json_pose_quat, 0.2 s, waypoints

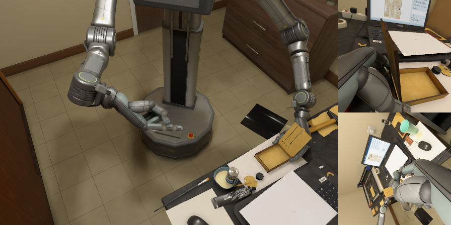R 714 166 442, -61 79 0, 55 42 -72, 0, tips 39 92 113, 34 127 147, 6 48 76, -12 44 70, -26 44 65. L 488 625 18, 51 -50 -70, -70 -71 -1, 61, tips 20 -2 149, 19 -103 149, 6 -58 129, -12 -50 67, -26 -49 61. Camera 1180 299 1020, -60 -18 -78, -28 96 -1
{"right": {"position": [0.714, 0.166, 0.442], "rotation": [0.707, -0.536, -0.460, -0.037], "gripper": 0.000, "thumb": [0.039, 0.092, 0.113], "index": [0.034, 0.127, 0.147], "middle": [0.006, 0.048, 0.076], "ring": [-0.012, 0.044, 0.070], "little": [-0.026, 0.044, 0.065]}, "left": {"position": [0.488, 0.625, 0.018], "rotation": [0.146, 0.851, -0.352, 0.362], "gripper": 0.061, "thumb": [0.020, -0.002, 0.149], "index": [0.019, -0.103, 0.149], "middle": [0.006, -0.058, 0.129], "ring": [-0.012, -0.050, 0.067], "little": [-0.026, -0.049, 0.061]}}

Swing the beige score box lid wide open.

{"right": {"position": [0.715, 0.166, 0.442], "index": [0.034, 0.132, 0.144]}, "left": {"position": [0.488, 0.625, 0.017], "rotation": [0.147, 0.851, -0.352, 0.362], "gripper": 0.047, "thumb": [0.019, -0.014, 0.150], "index": [0.019, -0.091, 0.149], "middle": [0.006, -0.059, 0.130], "little": [-0.025, -0.049, 0.061]}}
